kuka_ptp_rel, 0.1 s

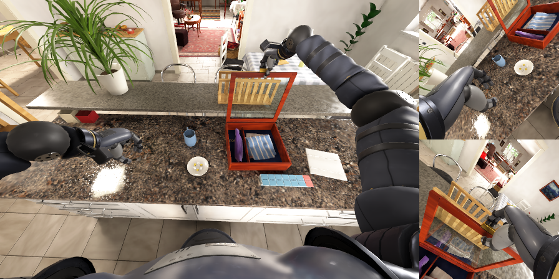R joints 87 40 -73 59 65 -57 21, 768 -337 384, 17 0 -99, 99 -2 17, 28, tips 15 25 125, 23 69 125, 6 68 125, -10 40 66, -22 39 60. L joints 87 80 -85 142 66 -63 44, 398 222 318, 0 0 -100, -91 42 0, 30, tips 15 -24 124, 24 -69 125, 7 -69 125, -10 -40 66, -22 -39 60. Torso joints 918. Base. Head -6 52. Camera 125 -8 713, 62 -6 -78, -10 -100 0

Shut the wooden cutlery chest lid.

R: PTP_REL {A1 -0.13, A2 0.12, A3 -0.35, A4 0.22, A5 0.01, A6 0.34, A7 0.29}
L: PTP_REL {A1 -0.05, A2 0.01, A3 -0.03, A4 0.01, A5 -0.07, A6 0.04, A7 0.01}
L: GRIP(29.6)
